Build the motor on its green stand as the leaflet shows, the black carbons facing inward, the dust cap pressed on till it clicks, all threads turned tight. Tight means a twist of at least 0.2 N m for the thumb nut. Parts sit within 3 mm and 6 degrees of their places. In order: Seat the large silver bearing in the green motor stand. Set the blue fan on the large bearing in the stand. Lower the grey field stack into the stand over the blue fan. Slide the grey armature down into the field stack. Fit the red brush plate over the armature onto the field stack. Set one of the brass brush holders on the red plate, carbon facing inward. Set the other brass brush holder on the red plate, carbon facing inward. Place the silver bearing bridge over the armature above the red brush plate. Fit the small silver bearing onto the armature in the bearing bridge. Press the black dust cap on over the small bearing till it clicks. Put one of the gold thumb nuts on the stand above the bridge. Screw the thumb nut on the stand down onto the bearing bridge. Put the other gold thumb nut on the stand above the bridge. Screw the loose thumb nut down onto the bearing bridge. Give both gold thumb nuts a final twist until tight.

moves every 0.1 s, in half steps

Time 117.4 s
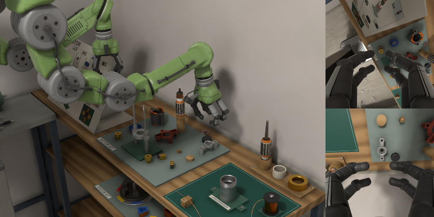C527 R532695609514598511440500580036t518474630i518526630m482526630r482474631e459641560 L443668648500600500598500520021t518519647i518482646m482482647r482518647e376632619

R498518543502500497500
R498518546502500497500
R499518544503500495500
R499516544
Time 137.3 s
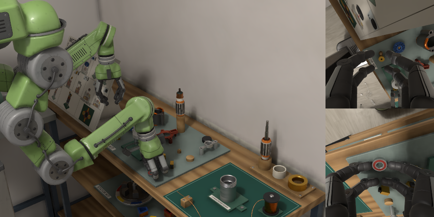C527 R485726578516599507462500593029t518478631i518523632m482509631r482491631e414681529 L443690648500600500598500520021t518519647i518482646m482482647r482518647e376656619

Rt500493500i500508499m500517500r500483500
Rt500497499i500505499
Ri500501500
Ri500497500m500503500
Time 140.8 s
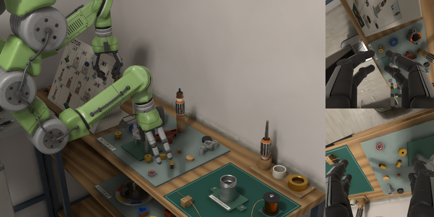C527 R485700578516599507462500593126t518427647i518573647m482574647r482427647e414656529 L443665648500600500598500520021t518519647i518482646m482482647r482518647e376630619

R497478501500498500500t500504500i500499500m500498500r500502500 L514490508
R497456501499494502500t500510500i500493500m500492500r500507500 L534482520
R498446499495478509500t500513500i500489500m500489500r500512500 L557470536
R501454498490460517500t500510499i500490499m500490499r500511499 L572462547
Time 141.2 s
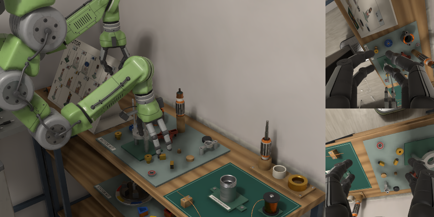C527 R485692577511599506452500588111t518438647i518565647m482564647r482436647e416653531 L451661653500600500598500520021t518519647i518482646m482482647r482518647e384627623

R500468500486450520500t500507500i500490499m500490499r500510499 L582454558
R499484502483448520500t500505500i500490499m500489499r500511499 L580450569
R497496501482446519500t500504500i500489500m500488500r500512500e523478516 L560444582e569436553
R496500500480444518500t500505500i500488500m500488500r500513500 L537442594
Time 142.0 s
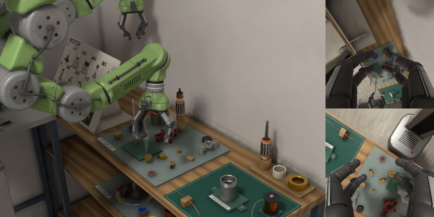C527 R484691577494597476404501528069t518454647i518538647m482537646r482464646e430639542 L464641690500600499598501521021t518519647i518482646m482482647r482518647e405604645

R495508501474446505500t500509500i500488500m500488500r500512500e508486514 L478496564e500484535
R495508501475446504500t500509500i500489500m500490500r500505500 L488522532
R494510499474446501500t500512500i500495500m500495500r500505500 L495524509
R492510498474446496500t500512500i500496500m500497500r500503500
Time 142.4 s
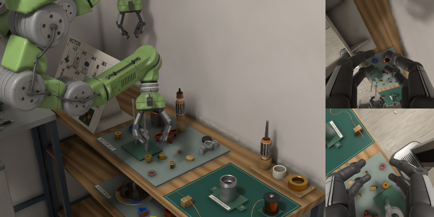C527 R483693577505590457401500489045t518466647i518528647m482527646r482472646e430637545 L462644697500600500598500520021t518519647i518482646m482482647r482518647e405604650

R492508498475446495500t500501500m500498500r500502500
R492510498476446493500t500502499i500491498m500492498r500508498
R494510499476446490500t500503500i500499500m500499500r500501500
R492510498477446488500
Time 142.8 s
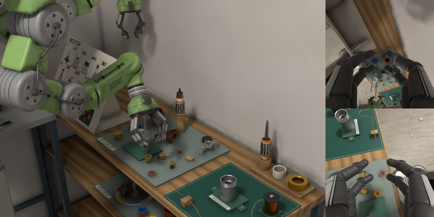C527 R483694577529580448413500451036t518471646i518523646m482523646r482477646e426638543 L462644697500600500598500520021t518519647i518482646m482482647r482518647e405604649

R492508498479446485500t500504500
R490510497480446483500t500501500i500498500m500498500r500502500
R491512495481444482500t500502500i500501500m500501500r500499500
R491512495483444481500
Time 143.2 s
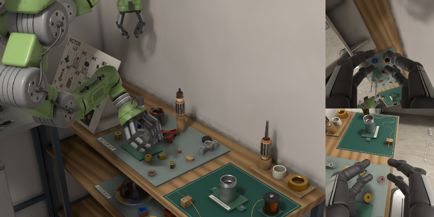C527 R482696577558567454439500421034t518474646i518524646m482524646r482476646e421641535 L462644697500600500598500520021t518519647i518482646m482482647r482518647e405604649

R492512493487446478500
R492516493488446477500
R492522493489446475500
R494528494492446474500
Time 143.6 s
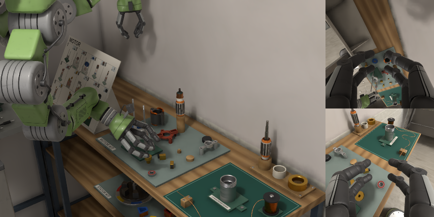C527 R481700576582552477473500404035t518475646i518526646m482525646r482475646e417643520 L462644697500600500598500520021t518519647i518482646m482482647r482518647e405604649

R495542492496448475500
R496556491499452478500
R497560493499468486500
R498554496500486493500
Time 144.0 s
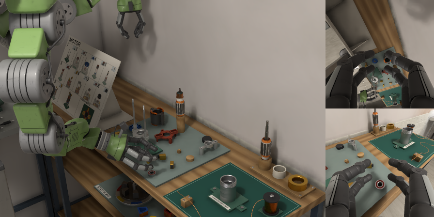C527 R481710576591540501501499400035t518475646i518526646m482525646r482475646e418646509 L462644696500600500598500520021t518519647i518482646m482482647r482518647e405604650

R497532501501496498500
hold
R498500499
hold
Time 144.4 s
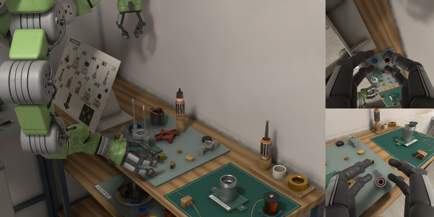C527 R481713576591540502502500400035t518475646i518526646m482525646r482475646e418647510 L462644697500600500598500520021t518519647i518482646m482482647r482518647e405604649

hold
hold
R499512497
R499524497
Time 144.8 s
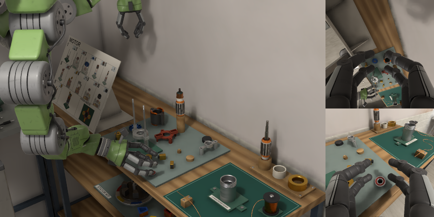C527 R481715576591540502502500400035t518475646i518526646m482525646r482475646e418647510 L462644697500600500598500520021t518519647i518482646m482482647r482518647e405604649

R499528497
R498522499
R498514499
R498504499
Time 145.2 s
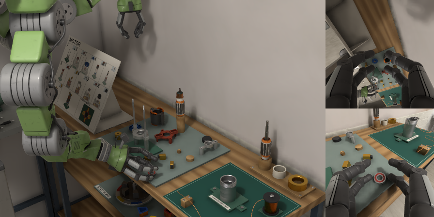C527 R481719576592540502502500400035t518475646i518526646m482525646r482475646e418649512 L462644697500600500598500520021t518519647i518482646m482482647r482518647e405604649

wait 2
R498500499t500502500i500497500m500498500r500502500
R498502499t500505500i500495500m500496500r500504500
Rm500496500
Rt500505500i500495500m500496500r500504500
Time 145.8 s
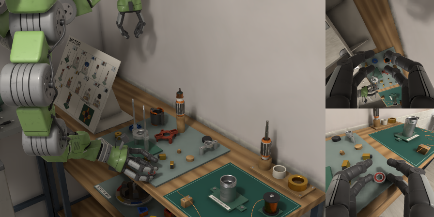C527 R481720576591540502502500400027t518479646i518522646m482523646r482477646e418649512 L462644697500600500598500520021t518519647i518482646m482482647r482518647e405604649

Rm500496500r500504500
Rt500503499i500495499m500495499r500505499
Rt500504499i500494498m500494498r500506498
Rt500504499i500494498m500493498r500507498
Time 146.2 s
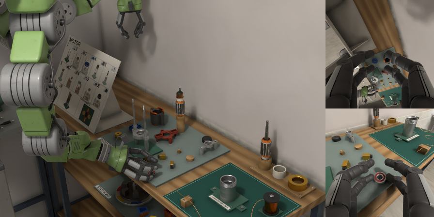C527 R481720576591540502502500400018t518483646i518517646m482520646r482480646e418649512 L462644697500600500598500520021t518519647i518482646m482482647r482518647e405604649

hold
Rt500497501i500504502m500499501r500502501
Ri500505502
Rm500498500
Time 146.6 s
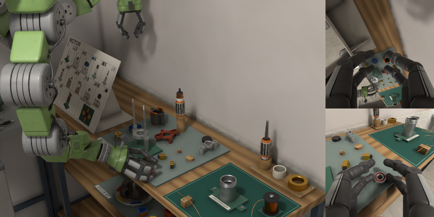C527 R481719576591540502502500400018t518483646i518517646m482521647r482480647e418649512 L462644697500600500598500520021t518519647i518482646m482482647r482518647e405604649

R498500499
Rm500497499r500503499
Rm500496499
hold
Rm500495499r500504499
hold
R498498499
R498494499m500495498r500505499
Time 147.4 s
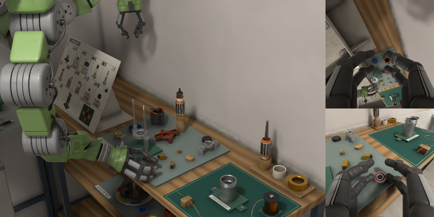C527 R481719576591540502502500400021t518482646i518518647m482520647r482480647e418649512 L462644697500600500598500520021t518519647i518482646m482482647r482518647e405604649

R499488502m500494498
R499480502
R498480499
Rr500506498
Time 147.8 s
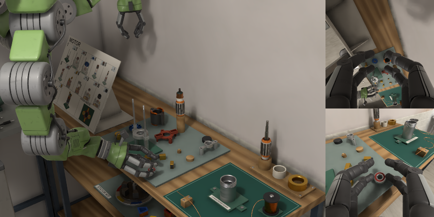C527 R481716576591541502502500400021t518482646i518518647m482520647r482480647e418648511 L462644697500600500598500520021t518519647i518482646m482482647r482518647e405604649

Rm500494498
Rr500507498
hold
R495490504r500507498
R489472510500504500500m500493498
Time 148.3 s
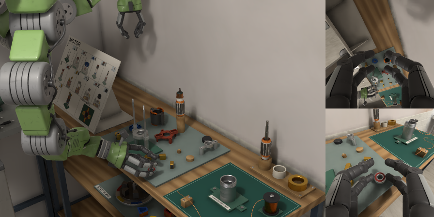C527 R481716576591540502502500400021t518482646i518518647m482520647r482480647e418648511 L462644697500600500598500520021t518519647i518482646m482482647r482518647e405604649

R483454518502508501500
R478444524501510503500
R475440530500512504500r500508497
R474442531500514504500
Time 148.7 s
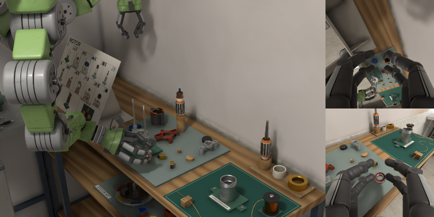C527 R478707580591542497497500400021t518482646i518519647m482520647r482480647e420646514 L462644697500600500598500520021t518519647i518482646m482482647r482518647e405604649

R474444531500516504500m500492497
R473444533500516507500
R475444534500518507500
R477442535501518505500
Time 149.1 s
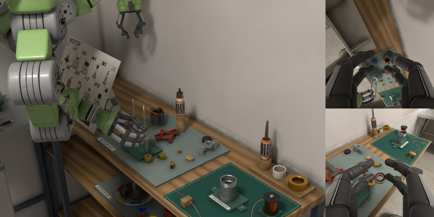C527 R472694588587547486484500401021t518482646i518519647m482520647r482481646e421644522 L462644697500600500598500520021t518519647i518482646m482482647r482518647e405604649

R481442535501516505500m500491498e498510550 Le502498501
R486442536500516507500r500508498
R488442535500516507500
R490438536501516505500m500491497
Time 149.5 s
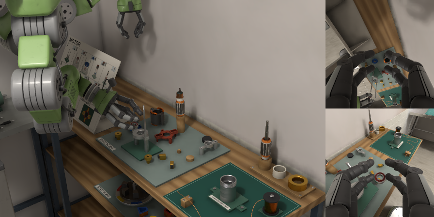C527 R468682595583551476473500404021t518482646i518519647m482520647r482480647e420643533 L462644697500600500598500520021t518519647i518482646m482482647r482518647e405604649

R493442540502516504500m500491497
R497448545504518505500r500509497
R505456550503516507500m500491497
R513468557501516505500
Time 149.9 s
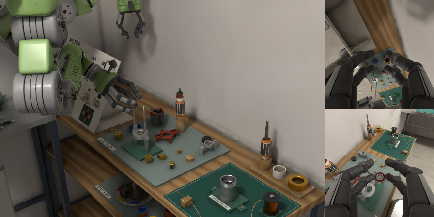C527 R468671604577555468461500408021t518482646i518519647m482519647r482480647e420637547 L462644697500600500598500520021t518519647i518482646m482482647r482518647e405604649

R517482557502514504500m500490497r500510497
R517494550502512504500
R511502532
R505502512502502501500
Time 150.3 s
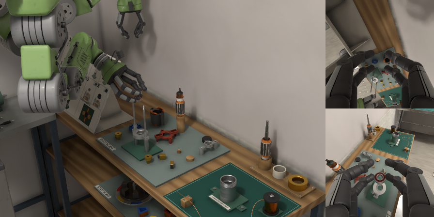C527 R471669615573557461453499411021t518482646i518519647m482519647r482481647e421634561 L462644697500600500598500520021t518519647i518482646m482482647r482518647e405604649

Rm500490496
hold
hold
Rr500511497
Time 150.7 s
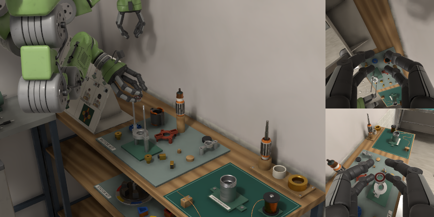C527 R471669615573557462453500411021t518482646i518519647m482519646r482480647e421634562 L462644697500600500598500520021t518519647i518482646m482482647r482518647e405604649

hold
R498512499498500496500
R498532499494500490500m500489497
R497556501491500483500
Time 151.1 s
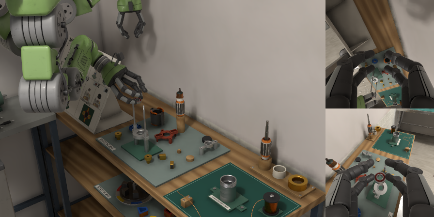C527 R471673615574554461453500411021t518482646i518519647m482519646r482481647e421636562 L462644697500600500598500520021t518519647i518482646m482482647r482518647e405604649

R495576501488500477500r500511497
R496588500490500478500
R497592498
R499584497499498497500
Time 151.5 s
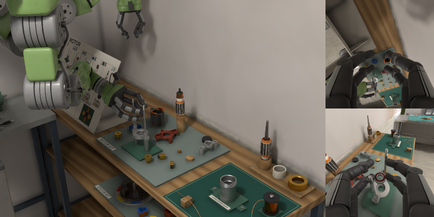C527 R471690615581540457453500412021t518482646i518519647m482519647r482481647e420644568 L462644697500600500598500520021t518519647i518482646m482482647r482518647e405604649

R499568497m500488496
R498544496r500512496
R498520496
R499504497502500501500
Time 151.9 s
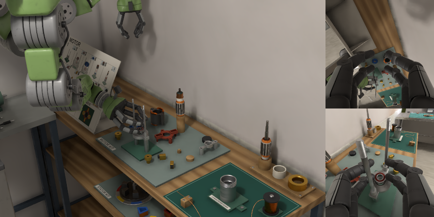C527 R471700615581540457454500411021t518482646i518519647m482519647r482481647e420648570 L462644697500600500598500520021t518519647i518482646m482482647r482518647e405604649

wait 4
Rm500487496
hold
Rm500487495
hold
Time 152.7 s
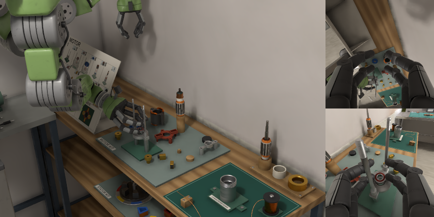C527 R471700615581541457453500411021t518482646i518519647m482519647r482481647e420648569 L462644697500600500598500520021t518519647i518482646m482482647r482518647e405604649

Rr500512495
hold
R500500496r500513495
R500502496
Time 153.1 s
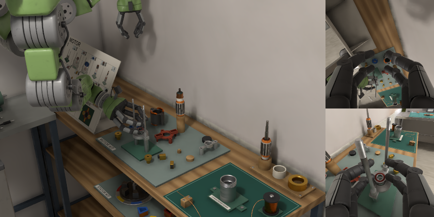C527 R471700615581541457453500411021t518482646i518519647m482519647r482481646e420648569 L462644697500600500598500520021t518519647i518482646m482482647r482518647e405604649

R499506495
Rr500513496
R499502497
R499502497
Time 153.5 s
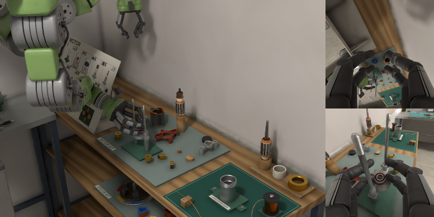C527 R471701615581541457454500411021t518482646i518519647m482519646r482481646e420648569 L462644697500600500598500520021t518519647i518482646m482482647r482518647e405604649

Rm500487496
R499502497
hold
hold
R498500499m500486495
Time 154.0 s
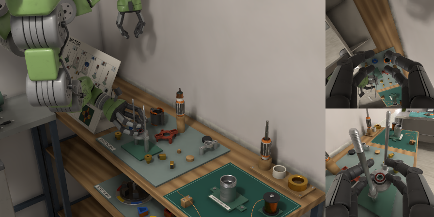C527 R471702615581541457453500411021t518482646i518519647m482519647r482481646e420648570 L462644697500600500598500520021t518519647i518482646m482482647r482518647e405604649

Rr500514496
R499500497
hold
hold
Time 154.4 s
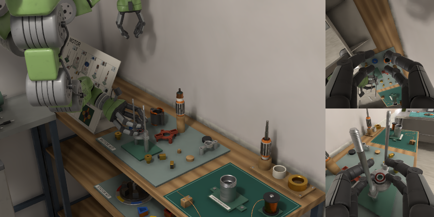C527 R471702615581541457454500411021t518482646i518519647m482519647r482481647e420648570 L462644697500600500598500520021t518519647i518482646m482482647r482518647e405604649

Rt500496500i500504500m500489495r500510496
Rt500492500i500507500m500494496r500505497 L499498497
Rt500493500i500507500m500495496r500503497
Rm500496497r500502497
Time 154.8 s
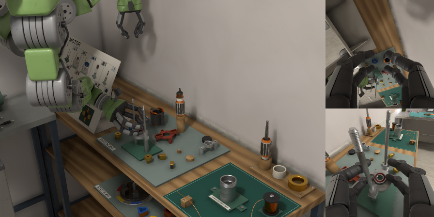C527 R471702615581541457453500411034t518474647i518525647m482520645r482480645e420648570 L462644697500600500598500520021t518519647i518482646m482482647r482518647e405604649

Rm500497498r500501498
Rm500499499r500501499
Rm500500499r500500499
R499496497m500501500r500499500
Rm500502501r500498501
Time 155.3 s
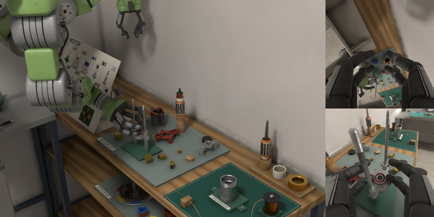C527 R471702615581541457453500411036t518474647i518526647m482521644r482479644e420648570 L462644697500600500598500520021t518519647i518482646m482482647r482518647e405604649

Rm500502502r500498502
R499498497m500504502r500496502
Rm500504501
Rm500503501
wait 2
R499488497
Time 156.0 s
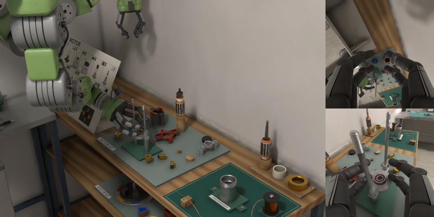C527 R471702615581541457453500411036t518474647i518526647m482526647r482475646e420648570 L462644697500600500598500520021t518519647i518482646m482482647r482518647e405604649

R499480497502502501500t500503500i500497500m500497500r500502500
R498484499505510508500t500505500i500495500m500495500r500505500
R496492502508518514500i500495500m500495500
R497496505510522515500t500505500i500495500m500495500r500505500
